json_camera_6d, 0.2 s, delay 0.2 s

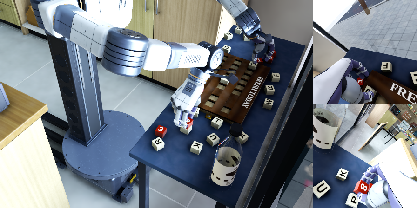R 99 53 1030, -2 71 71, -62 54 -56, 25, tips 15 26 124, 23 67 125, 6 67 125, -10 41 57, -21 41 52. L 429 -186 1300, 0 73 69, -89 32 -33, 39, tips 15 -20 125, 24 -74 126, 6 -74 125, -10 -40 66, -21 -39 60. Base. Camera 1588, 3 -72 -69
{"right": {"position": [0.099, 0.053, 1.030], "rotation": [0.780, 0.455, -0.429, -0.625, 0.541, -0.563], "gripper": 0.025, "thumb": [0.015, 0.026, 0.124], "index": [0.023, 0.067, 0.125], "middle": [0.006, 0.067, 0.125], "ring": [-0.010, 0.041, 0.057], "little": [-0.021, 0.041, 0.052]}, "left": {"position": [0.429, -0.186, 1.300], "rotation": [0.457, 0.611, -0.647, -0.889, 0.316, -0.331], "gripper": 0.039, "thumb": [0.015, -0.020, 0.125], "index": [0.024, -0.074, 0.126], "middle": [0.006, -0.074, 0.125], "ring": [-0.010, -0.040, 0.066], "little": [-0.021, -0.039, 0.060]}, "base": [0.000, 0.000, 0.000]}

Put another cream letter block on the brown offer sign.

{"right": {"position": [0.136, 0.036, 1.050], "rotation": [0.197, 0.709, -0.677, -0.980, 0.144, -0.134], "gripper": 0.010, "thumb": [0.016, 0.039, 0.121], "index": [0.023, 0.061, 0.124], "middle": [0.006, 0.060, 0.122], "ring": [-0.010, 0.042, 0.057], "little": [-0.021, 0.042, 0.051]}, "left": {"position": [0.452, -0.175, 1.290], "rotation": [-0.271, 0.653, -0.708, -0.962, -0.196, 0.188], "gripper": 0.039, "thumb": [0.015, -0.020, 0.125], "index": [0.024, -0.074, 0.126], "middle": [0.006, -0.073, 0.125], "ring": [-0.010, -0.040, 0.066], "little": [-0.021, -0.039, 0.060]}, "base": [0.000, 0.000, 0.000]}
